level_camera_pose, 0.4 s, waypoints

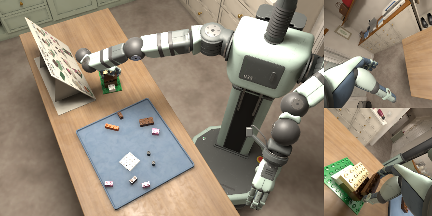R -247 1195 1035, 0 100 1, 96 0 30, 57, tips 13 4 105, 20 74 105, 6 74 105, -8 36 47. L 268 889 345, 0 100 0, 41 0 91, 81, tips 13 10 103, 18 -89 104, 3 -89 105, -11 -90 102. Base. Camera 1280, 0 82 58, 100 0 0
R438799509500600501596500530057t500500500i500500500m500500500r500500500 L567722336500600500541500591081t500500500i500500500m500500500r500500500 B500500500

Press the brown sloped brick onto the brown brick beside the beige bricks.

R438801510500600501597500525043t503537493i499480498m499481496r500499500
